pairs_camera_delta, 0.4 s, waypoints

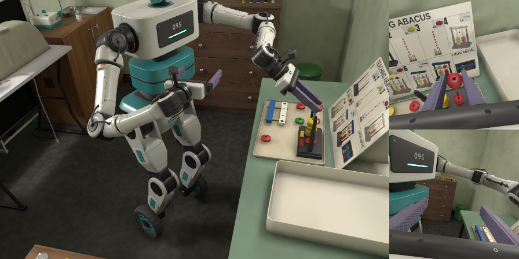R 21 -203 1201, 36 -51 79, 93 14 -33, 128. L 429 -84 1187, 75 65 10, -38 56 -74, 37. Base. Camera 1645, -6 -81 -58

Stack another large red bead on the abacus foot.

R: position x=+0 y=+0 z=+0 | L: position x=+4 y=+50 z=+37 rotation rx=+0.0 ry=+0.1 rz=-0.1 grip=-8 | base forward=+0 left=+0 turn_left=+0.0
